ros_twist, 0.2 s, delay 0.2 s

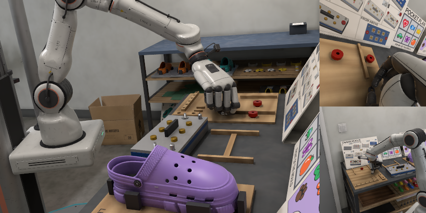R 649 -102 806, 1 1 -100, 51 -86 0, 3, tips 25 49 154, 26 84 156, 9 62 100, -14 57 90, -30 56 81. Base. Camera 482 -1199 1224, -3 95 -31, 99 0 -11

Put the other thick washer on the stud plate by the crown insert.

twist: {linear: {x: -0.020, y: -0.022, z: 0.176}, angular: {x: 0.00, y: 0.00, z: 0.00}}
gripper: {position: 0.000}
thumb: {thumb_x: 0.000, thumb_y: 0.000, thumb_z: 0.000}
index: {index_x: 0.001, index_y: -0.007, index_z: 0.000}
middle: {middle_x: 0.000, middle_y: 0.000, middle_z: -0.017}
ring: {ring_x: 0.001, ring_y: 0.005, ring_z: -0.018}
little: {little_x: -0.004, little_y: 0.005, little_z: -0.012}
cmd_vel: {linear: {x: 0.000, y: 0.000}, angular: {z: 0.00}}
